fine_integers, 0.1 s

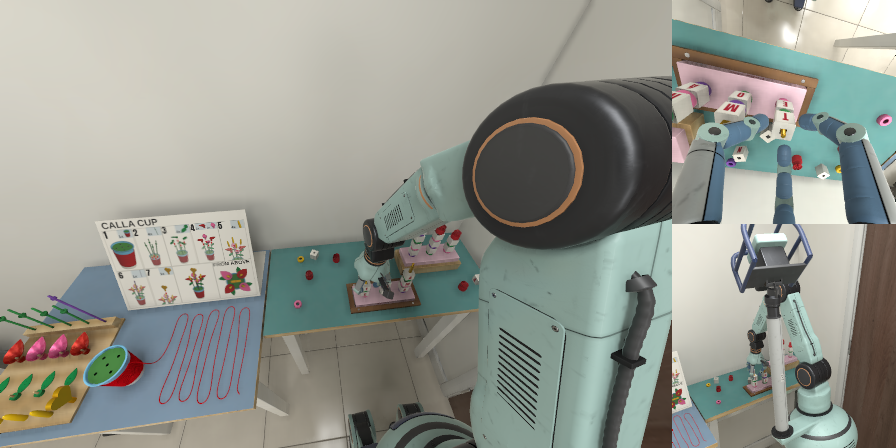R 386 60 905, 9 3 -100, 31 95 6, 40, tips 0 -28 147, 24 14 147, -24 14 147. Base. Camera 53 199 1523, 69 -9 -72, -13 -99 0
38619,6049,90497,4807,30218,698,4022,0,-2846,14672,2432,1389,14658,-2394,1424,14652,0,0,0

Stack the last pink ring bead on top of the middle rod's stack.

38596,6804,92584,4806,30226,696,3950,0,-2746,14672,2410,1365,14652,-2432,1428,14653,-24,-17,-1
